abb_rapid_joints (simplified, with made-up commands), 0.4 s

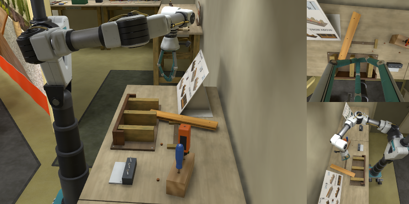R joints 102 16 -99 80 -77 88 3, 520 50 286, -2 -2 -100, -49 -87 2, 0, tips 0 -6 200, 5 3 200, -4 3 200. Torso joints 491. Base. Camera 506 -1234 815, -4 89 -45, 100 4 -2
MoveAbsJ [102.0,15.6,-99.0,80.3,-77.5,87.8,2.6], v10, fine, tool0;
g_MoveTo 0.0;
Set_thumb [0.0,-5.8,199.6];
Set_index [5.4,2.9,199.5];
Set_middle [-4.2,2.6,200.2];
Set_torso [490.6];
Set_base [0.0,0.0,0.0];

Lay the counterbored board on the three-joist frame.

MoveAbsJ [101.1,15.7,-97.8,80.2,-78.5,88.5,2.8], v20, fine, tool0;
g_MoveTo 0.3;
Set_thumb [0.0,-1.8,197.6];
Set_index [-1.1,-0.7,197.0];
Set_middle [3.0,-2.2,197.3];
Set_torso [476.1];
Set_base [0.0,0.2,0.0];
